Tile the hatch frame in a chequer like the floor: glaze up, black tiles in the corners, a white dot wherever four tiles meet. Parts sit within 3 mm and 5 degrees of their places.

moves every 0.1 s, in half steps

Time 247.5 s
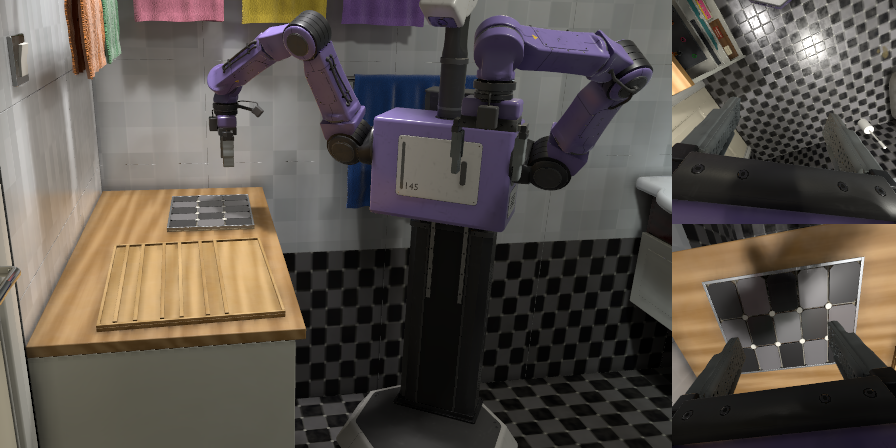C519 R427612698500600500523500403094e484523646 L567573529500600500592500461094e637531574

hold
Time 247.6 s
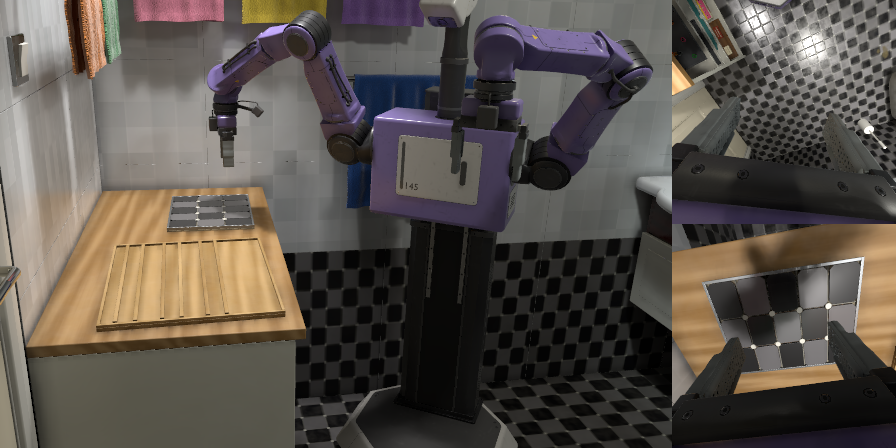C519 R427612698500600500523500403094e484523646 L567573529500600500592500461094e637531574

hold
hold
hold
hold
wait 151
done
